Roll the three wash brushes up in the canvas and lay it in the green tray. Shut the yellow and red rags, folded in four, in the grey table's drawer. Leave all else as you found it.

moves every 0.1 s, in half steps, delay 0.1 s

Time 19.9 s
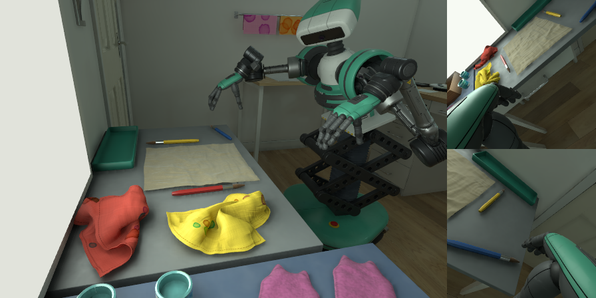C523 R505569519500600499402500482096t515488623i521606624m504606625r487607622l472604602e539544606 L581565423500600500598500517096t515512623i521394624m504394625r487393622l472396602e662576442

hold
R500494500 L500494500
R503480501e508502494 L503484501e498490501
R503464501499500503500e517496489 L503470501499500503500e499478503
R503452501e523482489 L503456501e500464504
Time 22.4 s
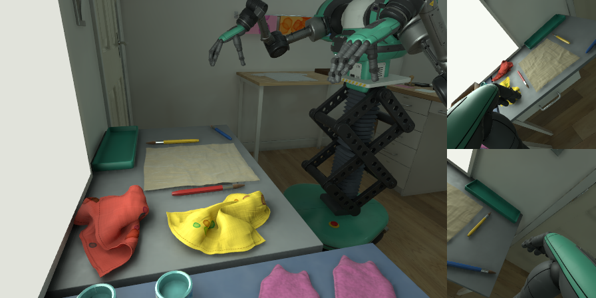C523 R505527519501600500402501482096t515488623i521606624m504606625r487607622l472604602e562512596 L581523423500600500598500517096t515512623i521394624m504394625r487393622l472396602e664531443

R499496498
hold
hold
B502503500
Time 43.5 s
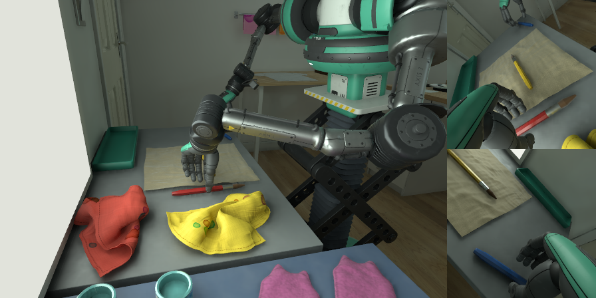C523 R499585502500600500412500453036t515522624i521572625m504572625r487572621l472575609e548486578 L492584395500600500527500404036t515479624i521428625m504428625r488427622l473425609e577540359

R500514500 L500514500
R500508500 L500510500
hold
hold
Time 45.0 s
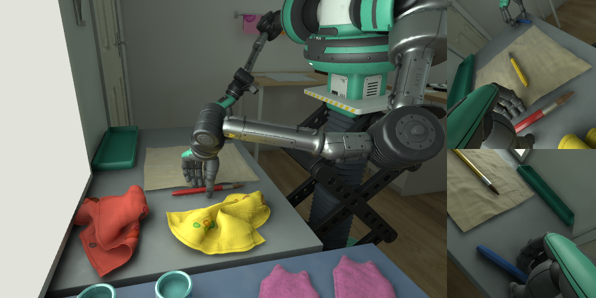C523 R499588502500600500412500453036t515522624i521572625m504572625r487572621l472575609e551492578 L492587395500600500527500404036t515479624i521428625m504428625r488427622l473425609e577540359

hold
hold
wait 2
R500500500t500504500i500496500m500496500r500496500l500496500 L501498497t500496500i500504500m500504500r500504500l500504500
R500502500t500505500i500498500m500499500r500494500l500494500 L500498496i500501500m500500501r500505500l500505500
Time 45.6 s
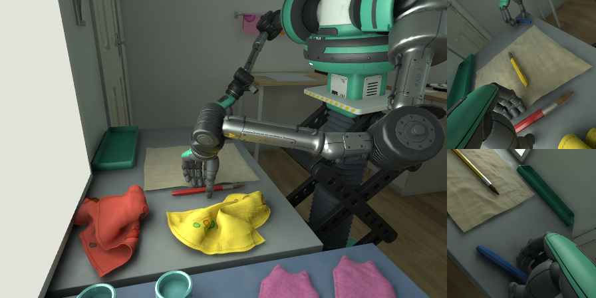C523 R499588502500600500412500453036t515522624i521572625m504572625r487572621l472575609e551492578 L492587395500600500527500404036t515479624i521428625m504428625r488427622l473425609e577540359

Rt500502500i500498500m500498500r500499500l500498500 Lt501491499i500504500m500501500r500505500l500505500
Rt500504500i500495500m500495500r500495500l500495500 Lt501487497i500506499m500503499r500504500l500504500
Rt500504500r500495500l500495500 Lt500497500i500504500m500505500r500504500l500504500
Ri500495500m500495500r500495500 Lt499500501i500504500r500505500l500505500
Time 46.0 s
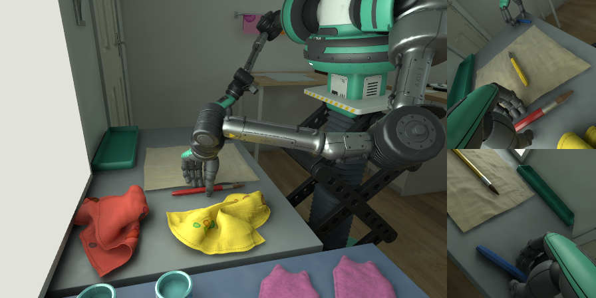C523 R499588502500600500412500453027t515526624i521568626m504568625r487567621l472569609e551492578 L492587395500600500527500404021t516468623i521433625m504431625r488433622l472431609e577540359

Rt500504500i500494500m500495500r500495500l500494500 Lt499502502i500502501m500504501r500505500l500505500
Rt500504500i500494500m500495500r500495500l500494500 Lt500499501i500503500m500505500r500505500l500505500
Ri500494500m500495500r500495500l500494500 Lt500496500i500504500m500505500r500505500l500505500
Rt500504500i500494500m500495500r500495500l501494500 Lt500495500i500505500m500506500r500505500l500505500
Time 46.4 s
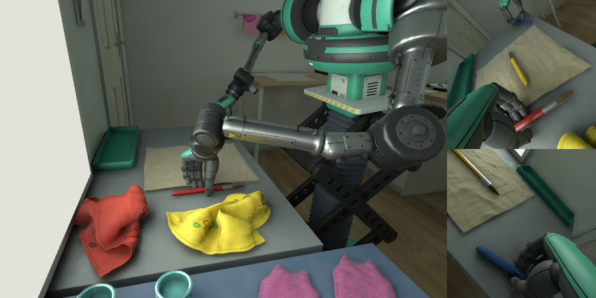C523 R499588502500600500412500453014t515532624i521561626m504561625r487560621l472560609e551492578 L492587395500600500527500404016t515469624i521437625m504437625r488440622l472438609e577540359

Rt500504500i500493500m500495500r500495500l501494500 Lt500495500m500505500r500505500l500505500
Rt500504500i500493499m500494499r500495500l500494500 Lt500496500i500505500m500505500r500505500l500505500
Rt500501500i500497499m500499500r500495500 Lt500501500i500501500m500506500r500501500l500505500
Rt500507498i500496498m500499499 Lt500495498i500502499m500501499r500501499l500502500
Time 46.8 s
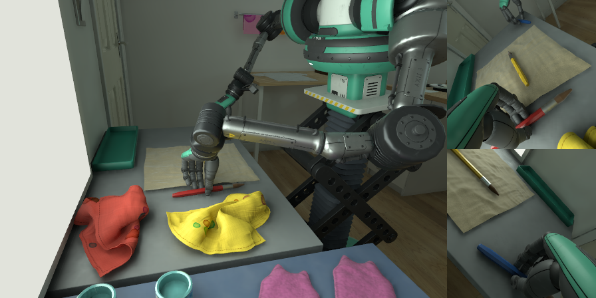C523 R499588502500600500412500453010t515532625i521557626m504557626r487555622l472554609e551492578 L492587395500600500527500404010t515467625i521441626m504442626r487444622l472443609e577540359

Rt501513496i500495498m500499499r501499500 Lt501489497i500503499m500501499r500502499
Rt501515495i500493497m500498498r501498499 Lt501484495i500506498m500501498
hold
Rt501514496i499492498m500496499 Li499509497m500504498
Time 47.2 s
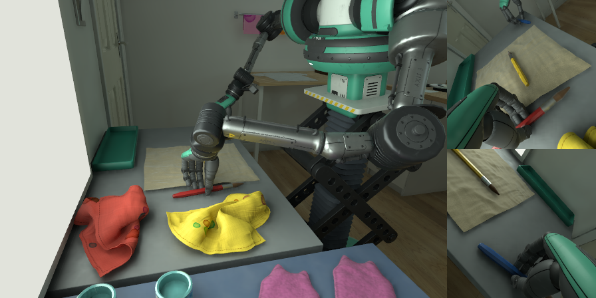C523 R499588502500600500412500453009t516534624i521557626m504557625r488554622l472553609e551492578 L492587395500600500527500404009t516464624i521440626m504442626r487445622l472445609e577540359

Ri499491497 Lm500505498r501502499
hold
hold
R500492500
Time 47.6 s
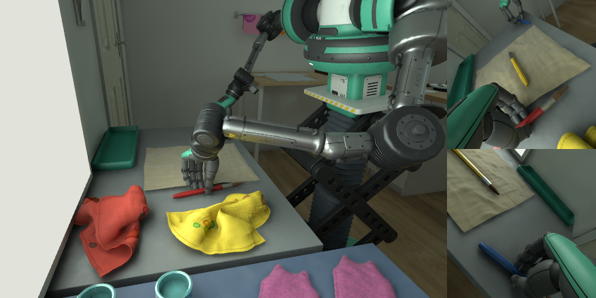C523 R499588502500600500412500453008t516534625i521557626m504556625r488554622l472553609e551492578 L492587395500600500527500404008t516464624i520440626m504442625r488445621l472445609e577540359

R502480499
R500466491
R499460480
R499466465500502500500
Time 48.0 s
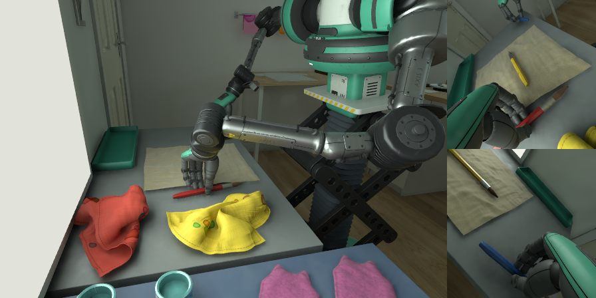C523 R499583501500600500412500453008t516534625i521557626m504557626r488553621l472553609e547486578 L492587395500600500527500404008t516464624i520440626m504442625r488445621l472445609e577540359

R499480453500506500500
R499490443500506500500
R498496432500506500500
R498498428500504500500
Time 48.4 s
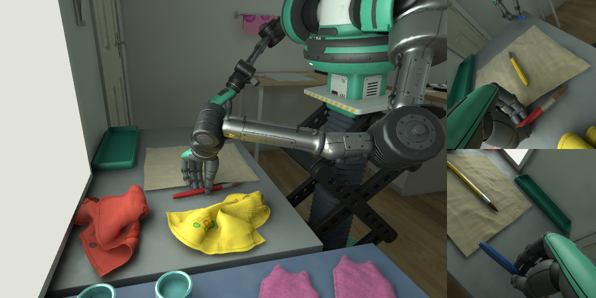C523 R499579491500600500410500456008t516534625i521557626m504557626r488553621l472553609e557511575 L492587395500600500527500404008t516464624i520440626m504442625r488446621l472445609e577540359

R497500426500504500500 Lt499488496i500509497
R496500428498506501500
R497498430498506501500
R497498430501506502500
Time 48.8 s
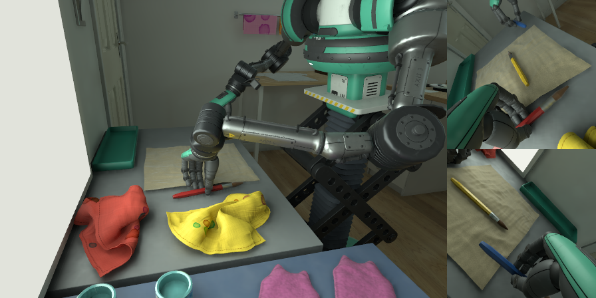C523 R498579475500600500409500459008t516534625i521557626m504557626r488553621l472553609e557532562 L492587395500600500527500404008t515465624i521441626m504442625r488445621l472445609e577540359

R496498428501506502500
R498500428498506501500
R499500429498506501500
R497498430500506500500
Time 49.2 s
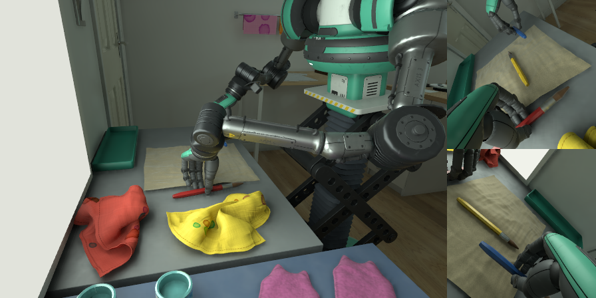C523 R497579458500600500407500464008t516534625i521557626m504557626r488553621l472553609e554544546 L492587395500600500527500404008t515465624i521441626m504442625r488445621l472445609e577540359

R497498430500506500500
R498502432500506500500e479526430
R501508433t500514495
R501514439498502501500
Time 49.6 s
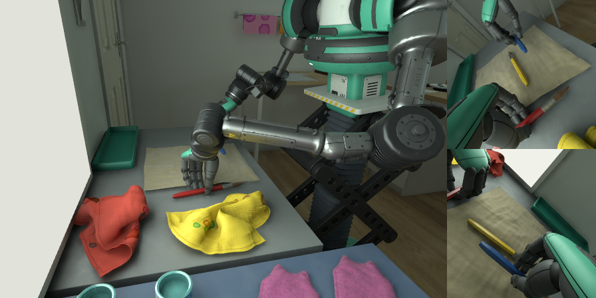C523 R497579446500600500406500467008t516534625i521557626m504557626r488553621l472553609e550550531 L492587395500600500527500404008t515465624i521441626m504442625r488445621l472445609e577540359

R503522447498502501500
R504522462
R503518479
R502510490
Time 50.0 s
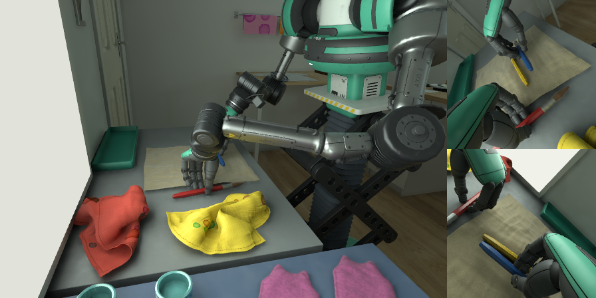C523 R497583436500600500405500468008t516534624i521557626m504557626r488553621l472553609e549552523 L492587394500600500527500404008t515465624i521441626m504442625r488445621l472445609e577540359

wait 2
Lr499500500
R501500502
R501504502
R500508500
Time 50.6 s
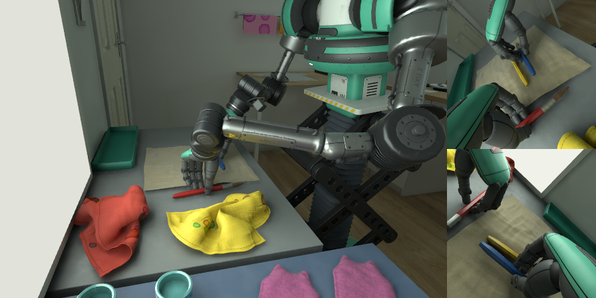C523 R497584435500600500405499468008t516534624i521557626m504557626r488553621l472553609e550552523 L492587395500600500527500404008t515465624i521441626m504442625r487445621l472445609e577540359

R500510500
R500508500
R500508500
R500508500
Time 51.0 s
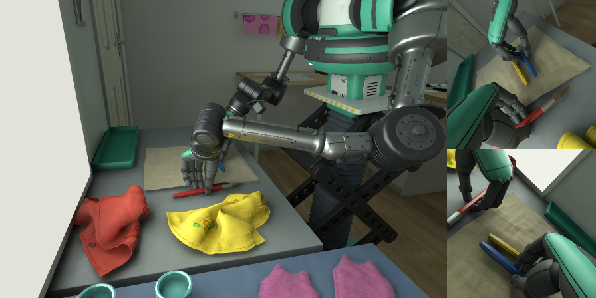C523 R497586435500600500405499468008t516534624i521557626m504557626r488553621l472553609e550552523 L492587395500600500527500404008t515465624i521441626m504442625r487445621l472445609e577540359

R500508500
R500508500i499492498m500496498r499500500
R500498500
Rt501514496i499490497r500499500l501499500
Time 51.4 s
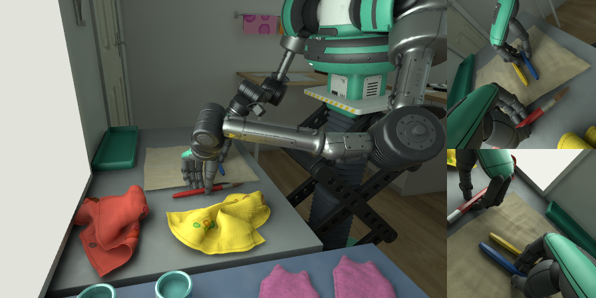C523 R497587435499600500405499468008t516534624i521557626m504556626r487553621l472553609e550552523 L492587395500600500527500404008t515465624i521441625m504442625r487445621l472445609e577540359

hold
hold
hold
hold
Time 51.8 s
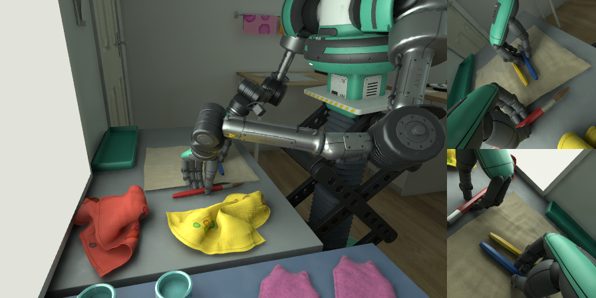C523 R497587435500600500405499468008t516534624i520558626m504557626r487553621l473552609e550552523 L492587395500600500527500404008t515465624i521441625m504442625r487445621l472445609e577540359

Rt500508498i500494498m500498499
R500498500t500501500i500499500m500499500r500499500
Rt500499500i500501500m500501500r500501500l500501500
Rt500499500i500502500m500502500r500502500l500502500
Rt500498500i500502500m500503500r500503500l500503500
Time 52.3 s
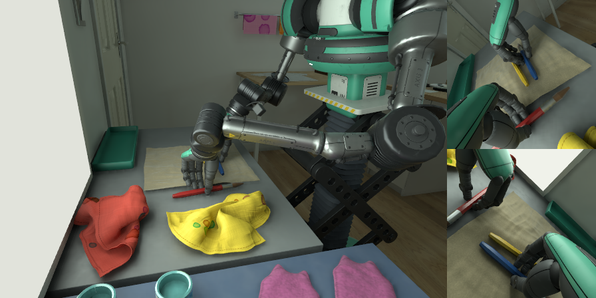C523 R497587435500600500405499468012t516532625i521559627m504558626r487554621l473553609e550552523 L492587395500600500527500404008t515465624i521441625m504442625r487445621l472445609e577540359

Rt500498500i500503500m500503500r500504500l500504500
Rt500496500i500506500m500505500r500509500l500506500
Rt500499500i500504499l500510500
Ri500502499m500504500r500506500l499509500 Lt499488496r501502499
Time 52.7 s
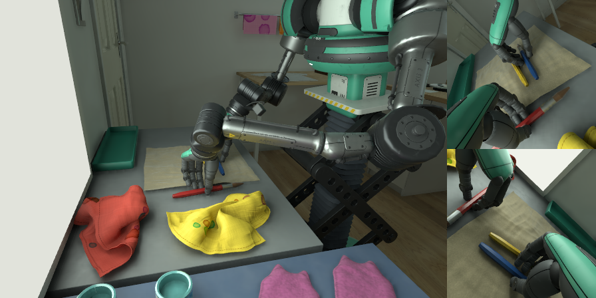C523 R497587435499600500405499468019t515529625i521564626m504562626r487561621l473559609e550552523 L492587395500600500527500404008t515465624i521441625m504442625r487445621l472445609e577540359

Rl500506500
Ri500499500m501502500r500501500
hold
Lr500501500
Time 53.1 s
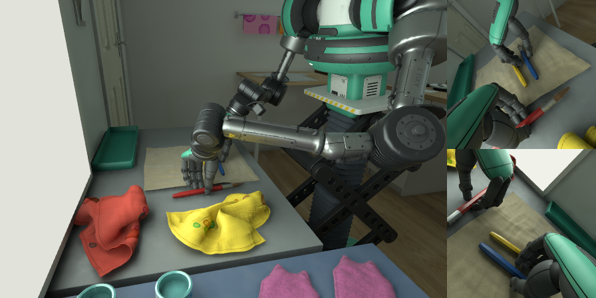C523 R497587435499600500405499468019t516530625i521563626m504565625r487564621l473565609e550552523 L492587395500600500527500404008t515465624i521441625m504442625r488445621l472445609e577540359

Rm500500499
hold
Rm500499500
R501494502
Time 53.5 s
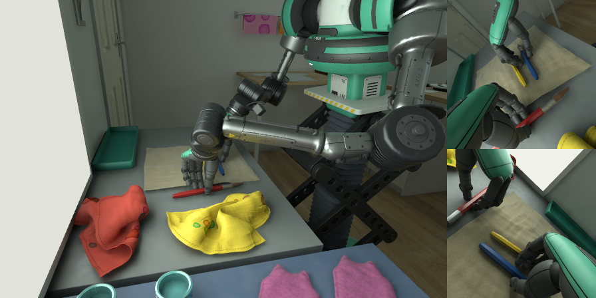C523 R497587435499600500405499468019t516530625i521563626m504564625r487564621l473565609e550552523 L492587395500600500527500404008t515465624i521441625m504442625r488445621l472445609e577540359

R501486502
R502476508
R503466521
R505466538
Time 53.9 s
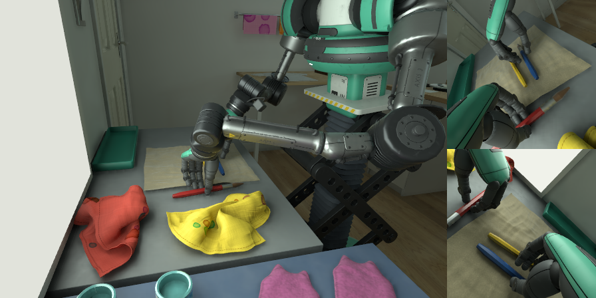C523 R498582437499600499405499468019t516530625i521563626m504564625r487564621l473565609e550552525 L492587395500600500527500404008t515465624i521441625m504442625r488445621l472445609e577540359

R506472553502500499500
R507480564
R507484568
R506484571
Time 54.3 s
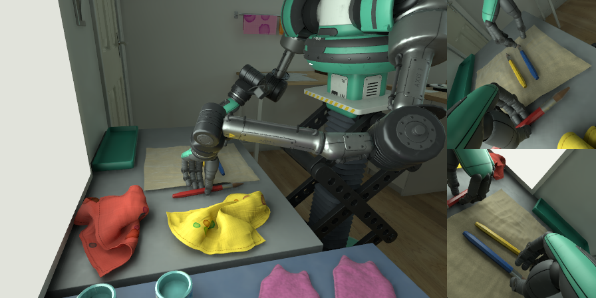C523 R499578449500600500405500468019t516530625i521563626m504564625r487564621l473565609e553549536 L492587395500600500527500404008t515465624i521441625m504442625r488445621l472445609e577540359

R506484571
R506484571e513462572
R504484572
R504484572
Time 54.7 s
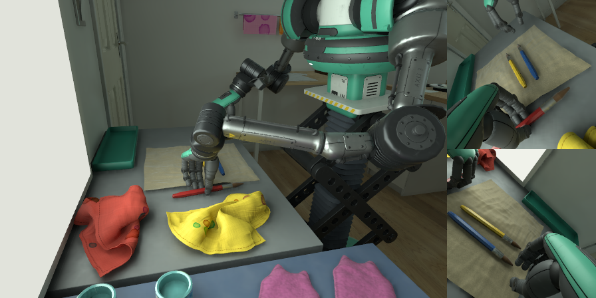C523 R500574464500600500405500468019t516530625i521563626m504564625r487564621l473565609e556541551 L492587395500600500527500404008t515465624i521441625m504442625r488445621l472445609e577540359

R505486569
R506488557
R504492540
R502494523
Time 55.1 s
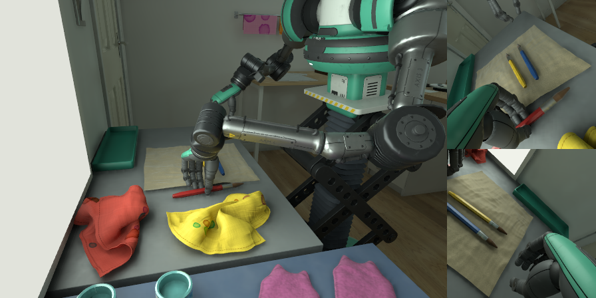C523 R501572477500600500405500468019t516530625i521563626m504564625r487564621l473565609e559531563 L492587395500600500527500404008t515465624i521441625m504442625r488445621l472445609e577540359

R500496509
hold
hold
L500490500
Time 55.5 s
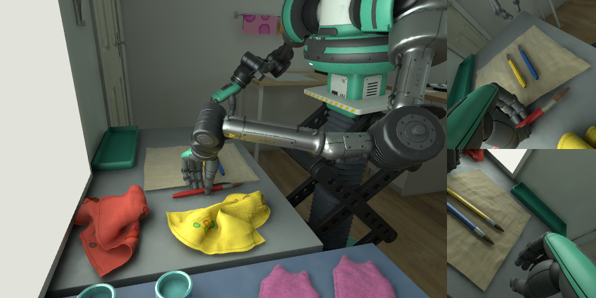C523 R501571478500600500405500468019t516530625i521563626m504564625r487564621l473565609e560530564 L492587395500600500527500404008t515465624i521441625m504442625r488445621l472445609e577540359

L500480500
L501466502
L501458506500498500500
L499462512500488500500
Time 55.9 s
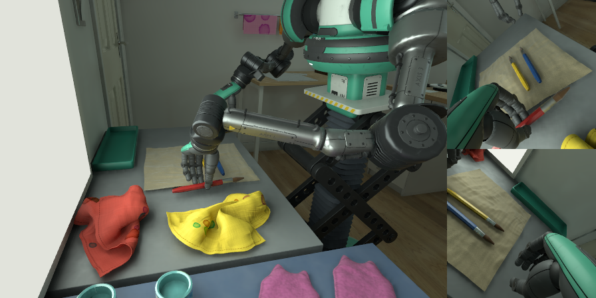C523 R501571478500600500405500468019t516530625i521563626m504564625r487564621l473565609e560530564 L492581395500600500527500404008t515465624i521441625m504442625r488445621l472445609e577539358

L499474516500476500500
L500488522500470500500
L500494527500468500500
L501498529500468500500
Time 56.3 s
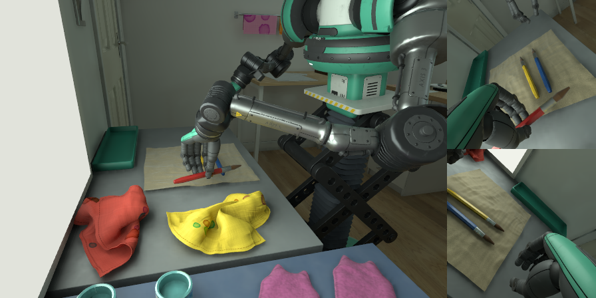C523 R501571478500600500405500468019t516530625i521563626m504564625r487564621l473565609e560530564 L492578400500600500546500411008t515465624i521441625m504442625r488445621l472445609e580541358

L500500527500466500500
L501500529500466500500
L501498529500468500500
L499498530501468502500
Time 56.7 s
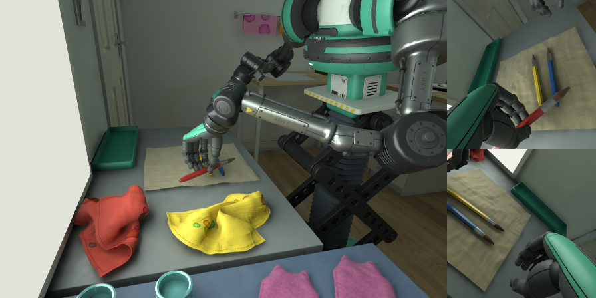C523 R501571478500600500405500468019t516530625i521563626m504564625r487564621l473565609e560530564 L492577405500600500566500425008t515465624i521441625m504442625r488445621l472445609e584544361

L500500527500468500500
L501500529500468500500
L501500529500468500500
L501500529500468500500
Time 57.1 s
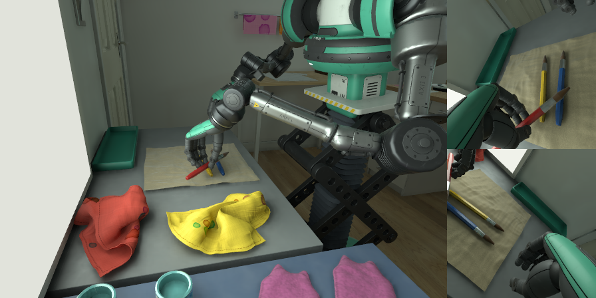C523 R501572478500600500405500468019t516530625i521563626m504564625r487564621l473565609e560530564 L492577411500600500581500442008t515465624i521441625m504442625r488445621l472445609e586547366

L501500529500468500500
L499498530500466500500
L498498528500466500500
L500498527498468501500
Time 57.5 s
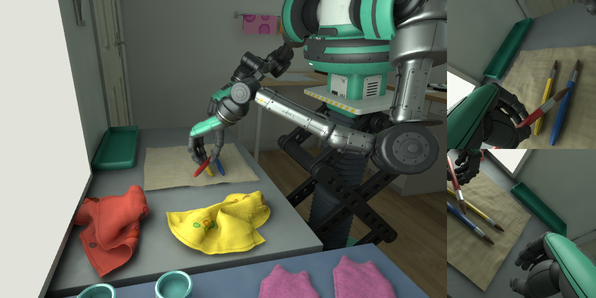C523 R501571478500600500405500468019t516530625i521563626m504564625r487564621l473565609e560530564 L491577417500600500593500463008t515465624i521441625m504442625r488445621l472445609e587551373

L501500529498468501500
L501500529500468500500
L500498527500468500500t500488497m501504498
L499498530500468500500
